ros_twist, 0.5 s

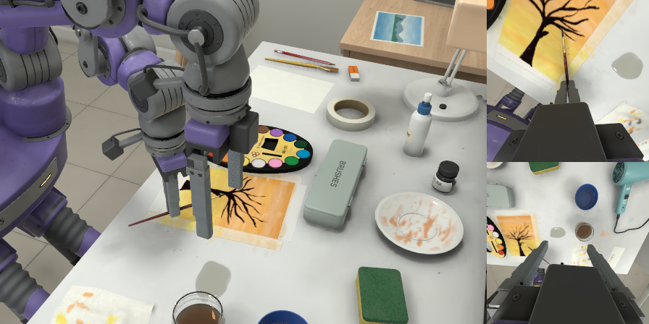R 523 -136 983, 0 0 -100, 0 -100 0, 80. L 369 -7 794, -1 0 -100, 73 -68 -1, 4. Camera 712 -529 1416, -29 71 -65, 92 38 1

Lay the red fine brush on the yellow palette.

right_twist: {linear: {x: 0.000, y: 0.000, z: 0.000}, angular: {x: 0.00, y: 0.00, z: 0.00}}
right_gripper: {position: 0.080}
left_twist: {linear: {x: 0.009, y: 0.041, z: 0.004}, angular: {x: 0.00, y: 0.00, z: -0.12}}
left_gripper: {position: 0.000}
